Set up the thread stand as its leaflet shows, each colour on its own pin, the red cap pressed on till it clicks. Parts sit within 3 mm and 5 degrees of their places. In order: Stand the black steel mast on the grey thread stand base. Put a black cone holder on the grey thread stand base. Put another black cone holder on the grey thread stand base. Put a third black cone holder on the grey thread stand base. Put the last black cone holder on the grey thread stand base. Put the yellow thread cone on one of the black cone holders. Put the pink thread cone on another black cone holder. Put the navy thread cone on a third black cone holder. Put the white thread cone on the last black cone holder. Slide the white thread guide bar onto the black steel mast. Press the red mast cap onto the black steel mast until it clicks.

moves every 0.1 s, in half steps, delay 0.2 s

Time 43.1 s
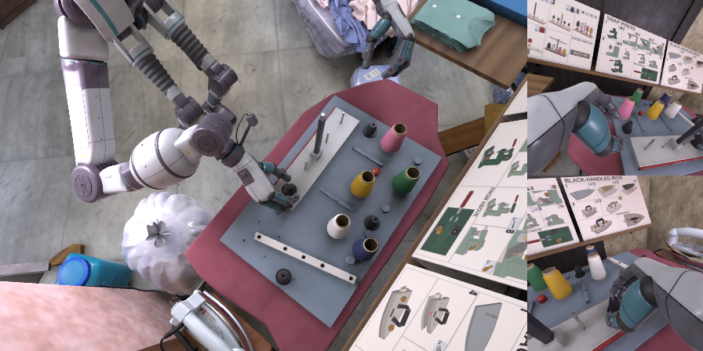C570 R500719319562577511519498402039t522528653i534587655m509588655e359732331 L564699397460567437416500554038t521471653i533413655m509413654e543698555

R464440481500502500500
R462448457500504500500e474464480
R468470423500508500500e471468483
R477494396502512500500e473478490
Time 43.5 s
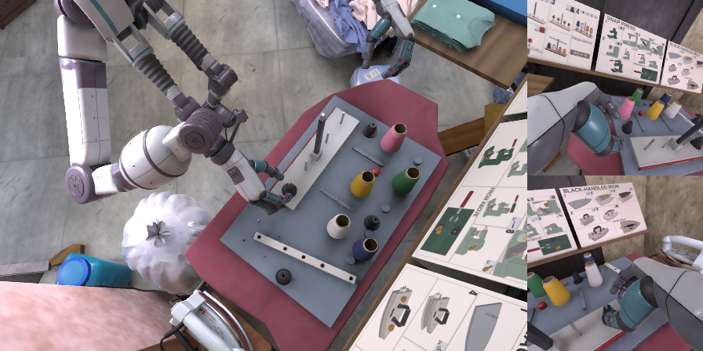C570 R493708315563577509517498401039t522528653i534587655m509588655e355727328 L564698397460567437416500554038t521471653i533413655m509413654e543698555

R484508384502514500500e482486494
R486512382500514498500e486488495
R486514382500516498500e492490495
R486514386500516498500
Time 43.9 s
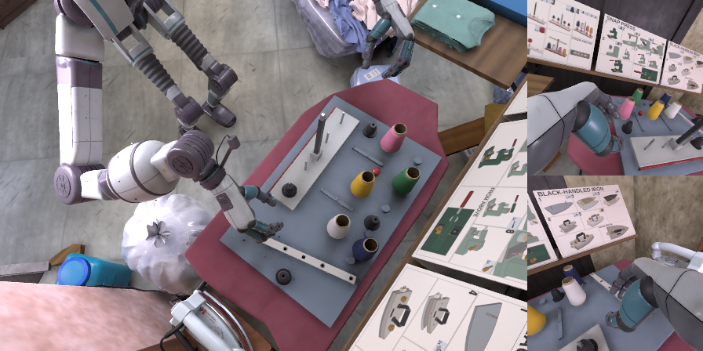C570 R489708293563577505509499400039t522528653i534587655m509588655e351723326 L564699397460567437416500554038t521471653i533413655m509413654e543698555

R485512388500514498500
R488512405500512500500
R492510429500510500500
R496506455498508500500
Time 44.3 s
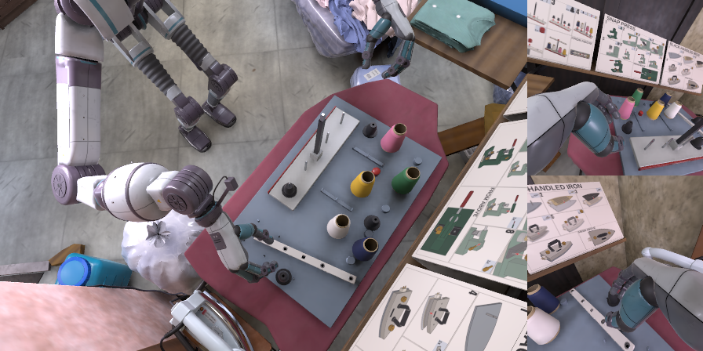C570 R486711270564577500500500400039t522528653i534587655m509588655e351721325 L564699397460567437416500554038t521471653i533413655m509413654e543698555

R498504474
R499502486
R499502492500502500500
hold
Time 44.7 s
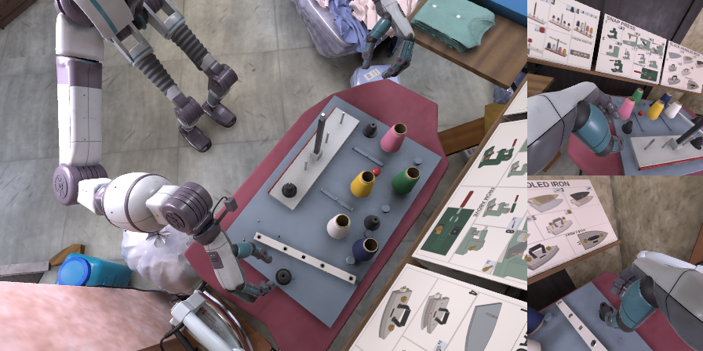C570 R486712263564577498497500400039t522528653i534587655m509588655e353721325 L564699397460567437416500554038t521471653i533413655m509413654e543698555

hold
hold
R510514499
R522530498e512508503
R534544497
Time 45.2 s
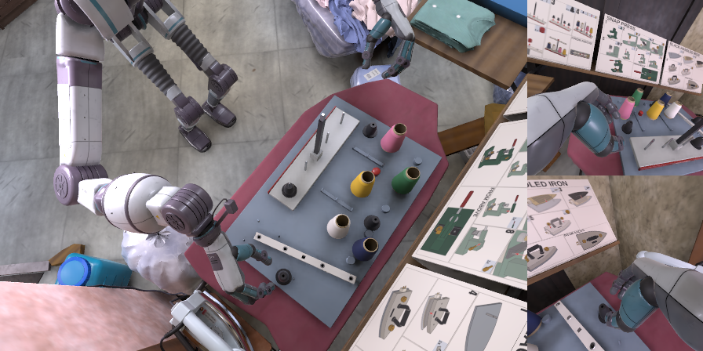C570 R486712263564577497496500400039t522528653i534587655m509588655e353722325 L564698397460567437416500554038t521471653i533413655m509413654e543698555

R537546495
R534544497
R528534500
R516518501
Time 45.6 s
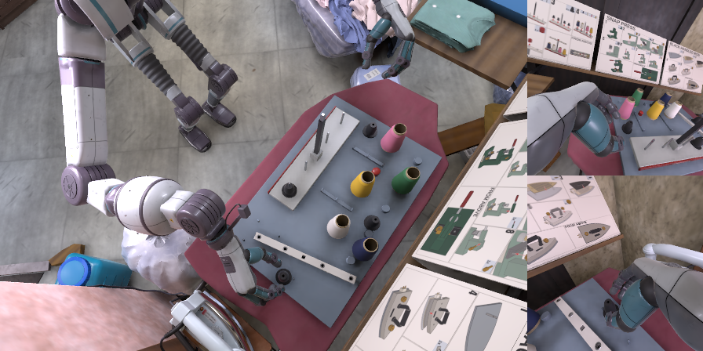C570 R493721262564577498496500400039t522528653i534587655m509588655e358725327 L564699397460567437416500554038t521471653i533413655m509413654e543698555

hold
hold
hold
Rt500504500i500496500m500496500
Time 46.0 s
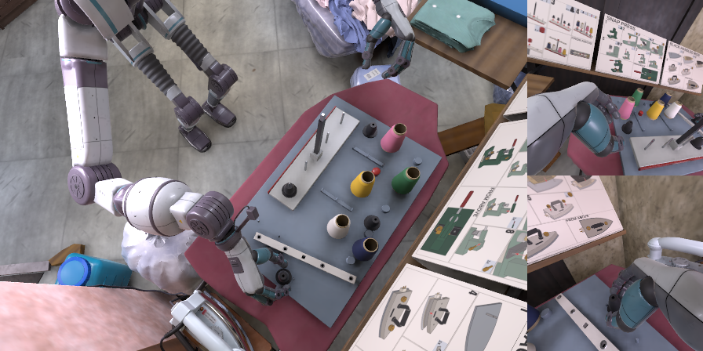C570 R495724262564577497496500400039t522528653i534587655m509588655e360726327 L564698397460567437416500554038t521471653i533413655m509413654e543698555

Rt500505500i500494500m500495500
Ri500494500m500495500
Rt500504500i500494500m500495500
Rt500504500i500494500m500495500
Rt500504500i500494500m500495500
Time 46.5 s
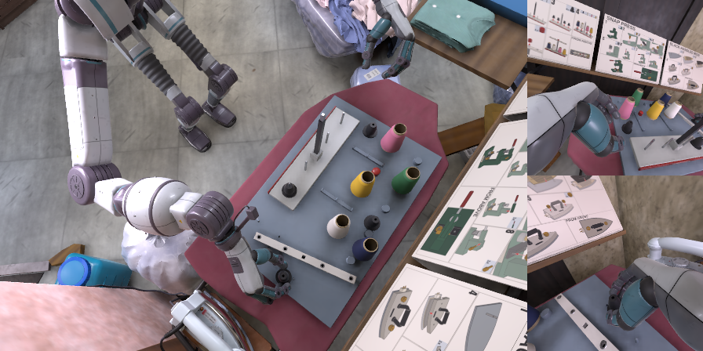C570 R495724262564577497496500400029t522533653i534581655m509583655e360726327 L564699397460567437416500554038t521471653i533413655m509413654e543698555

Rt499504500i500494500m500499500
Rt499499500
Rt500506499i499497499m500497499
Rt501511497i499496498m500494498
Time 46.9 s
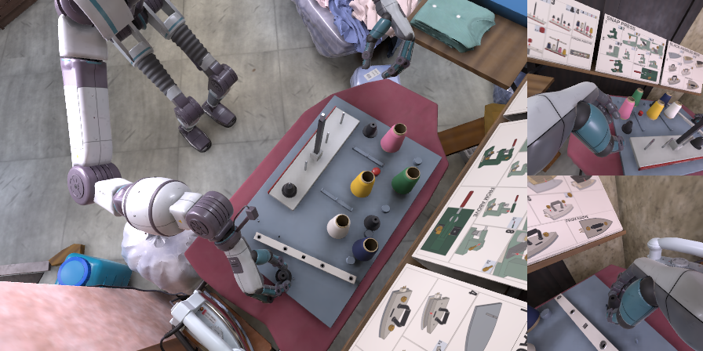C570 R495724262564577497496500400022t521535654i534576655m509580655e360726327 L564699397460567437416500554038t521471653i533413655m509413654e543698555

hold
Rt501511497i499495498m500493498
R500490498i499494498
R500472498i499493498
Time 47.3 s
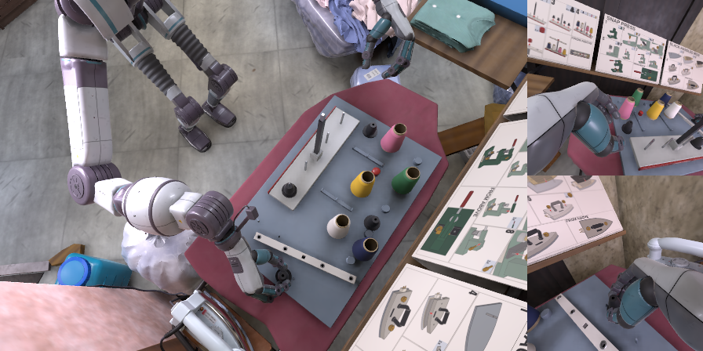C570 R495723262564577497496500400020t522537653i534576655m509580655e360726327 L564699397460567437416500554038t521471653i533413655m509413654e543698555

R509450507500498500500
R524434520500496500500t501511498e530476482
R543422534498492500500e546470482
R558418545498490502500e562470483
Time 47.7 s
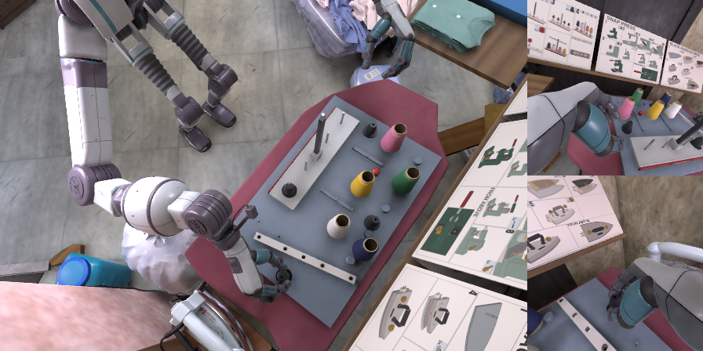C570 R496717263564577498497500400019t522537653i534575655m509578655e363723325 L564699397460567437416500554038t521471653i533413655m509413654e543698555

R568418554498488502500t501511497i499493498e571470486
R570420554498486502500t502512497
R570420554498486502500t502513496i499492497m499494497
R567422556498486502500
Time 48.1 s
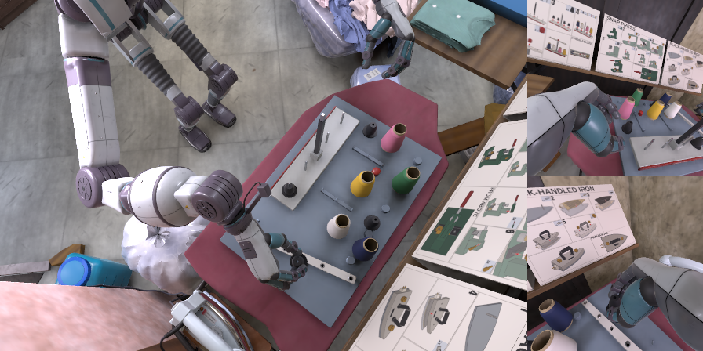C570 R508701272564577501504499400018t522538653i534575655m509578655e376717322 L564699397460567437416500554038t521471653i533413655m509413654e543698555

R569428566498486502500t502513496m499493497
R566438574498486502500i498493498m500494498e570468500
R563450584498486500500e564474503
R558462591498488500500e560482507
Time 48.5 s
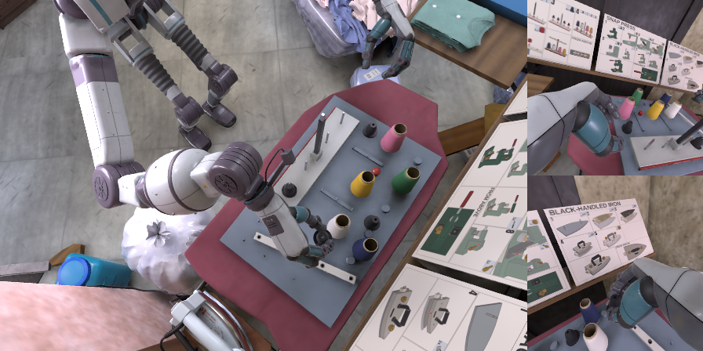C570 R521686285562578506513497401018t522538653i534575654m509577654e392711321 L564699397460567437416500554038t521471653i533413655m509413654e543698555

R556478601498488500500e557494513
R551488607498486502500e553500517
R547496608500486502500e547502518
R545498608500486502500
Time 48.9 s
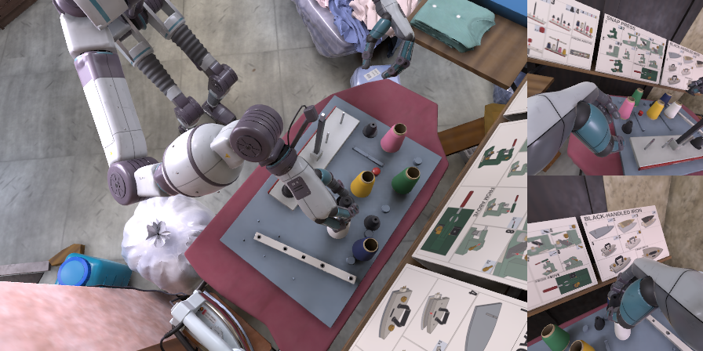C570 R533679304561579510522496403018t522538653i534575655m509577654e403709324 L564699397460567437416500554038t521471653i533413655m509413654e543698555

R543500610498486502500
R543502610498486502500
R545502610498488502500e554502527
R545502608500488502500e554498527
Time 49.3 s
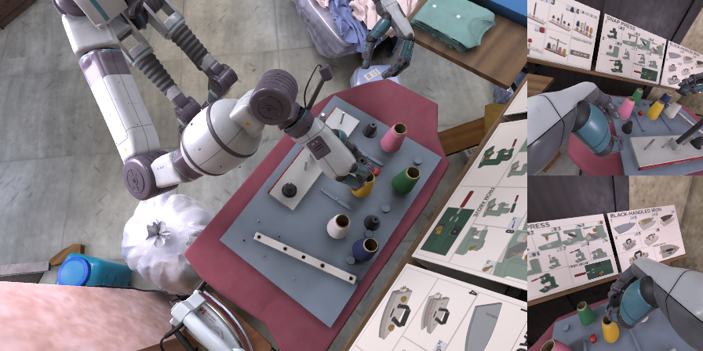C570 R542679326559580515531495405018t522538653i534575655m509577654e414710328 L564699397460567437416500554038t521471653i533413655m509413654e543698555

R537506610500486502500e548502526
R525516611498484502500e538514527
R501534602498484502500e514528523
R476554590498484502500e487542515
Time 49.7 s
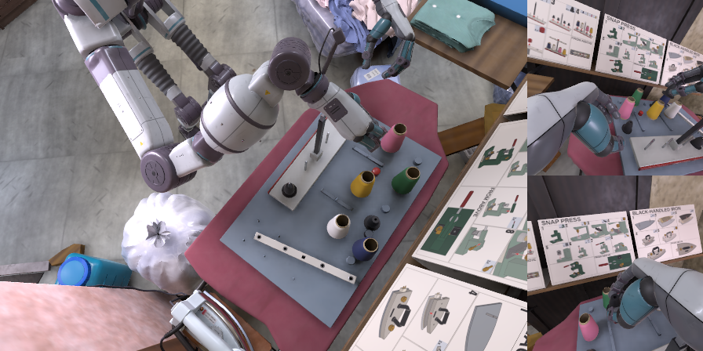C570 R550680348556580519539494408018t522538653i534575655m509577654e423710334 L564699397460567437416500554038t521471653i533413655m509413654e543698555

R454566570498486502500e459552507
R443574553500488502500e446556501
R449564536500490500500e446546499
R466554521500492502500
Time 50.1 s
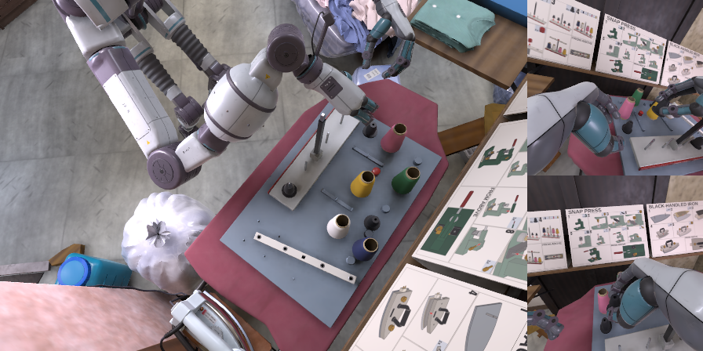C570 R545691365554581523548492413018t522538653i534575655m509577654e418720336 L564699397460567437416500554038t521471653i533413655m509413654e543698555

R483536511
R494524503
R498514500
R500506498
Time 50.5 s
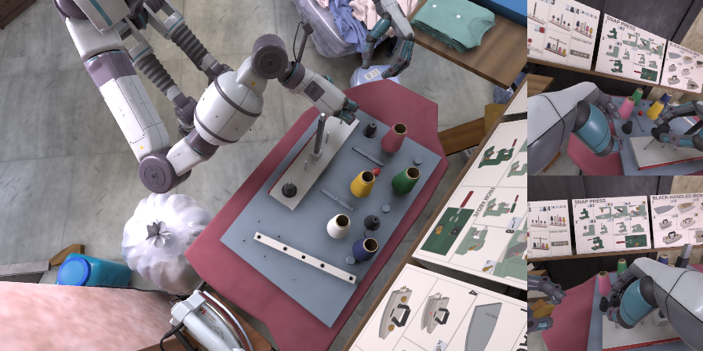C570 R538700370552582525552492415018t522538653i534575655m509577654e412725336 L564698397460567437416500554038t521471653i533413655m509413654e543698555

hold
R500502500
hold
hold
